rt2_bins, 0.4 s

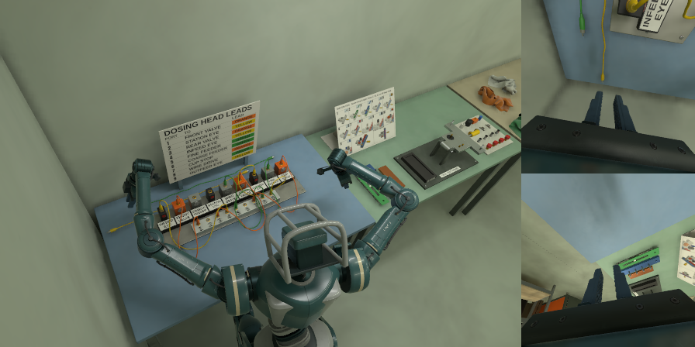R 440 -351 208, 1 -41 -91, 100 0 1, 20. L 504 569 191, -8 41 -91, -98 -21 -1, 21. Base. Camera -418 303 1451, 61 -18 -77, -21 -98 7

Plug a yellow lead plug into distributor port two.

0 128 128 128 128 128 128 209 126 176 79 128 127 128 207 128 128 128
